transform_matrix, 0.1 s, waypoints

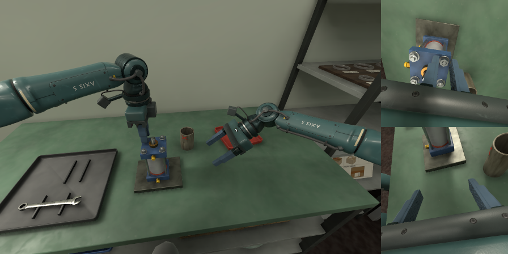R 493 -139 94, -1 77 -64, 100 0 -1, 85. L 523 80 165, -1 1 -100, 100 -8 -1, 21. Base. Camera 115 -11 500, 79 -10 -61, -13 -99 0
right matrix: 0.005 1.000 -0.010 0.493 0.641 0.004 0.768 -0.139 0.768 -0.010 -0.641 0.094; gripper: 0.085
left matrix: 0.078 0.997 -0.006 0.523 0.997 -0.078 0.012 0.080 0.012 -0.007 -1.000 0.165; gripper: 0.021
base: 0.000 0.000 0.000

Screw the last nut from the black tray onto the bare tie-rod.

right matrix: 0.004 1.000 -0.009 0.493 0.634 0.004 0.773 -0.139 0.773 -0.009 -0.634 0.094
left matrix: 0.300 0.954 -0.008 0.523 0.954 -0.300 0.014 0.079 0.011 -0.011 -1.000 0.165; gripper: 0.010
base: 0.000 0.000 0.001
